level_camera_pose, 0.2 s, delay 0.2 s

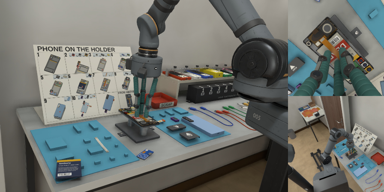R 22 315 810, -1 100 0, -83 -1 -56, 21. Base. Camera 390, 3 30 95, 100 -10 0
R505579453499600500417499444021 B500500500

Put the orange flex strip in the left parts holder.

R506579454499600500417499444012
